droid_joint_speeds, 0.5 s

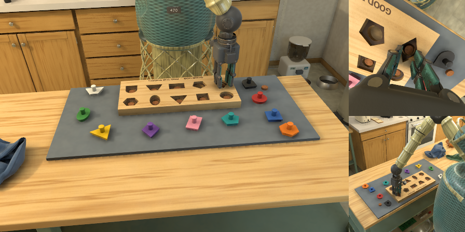R joints 135 -13 44 113 -44 -33 63, 521 192 63, 0 0 -100, -28 96 0, 31. Torso joints 643. Base. Camera 1520 51 645, -80 -4 -60, -3 100 -2

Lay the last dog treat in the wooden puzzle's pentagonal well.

[0.00, 0.03, 0.07, -0.03, -0.02, -0.09, -0.01, 0.72, -0.001, 0.000, 0.000, 0.000]
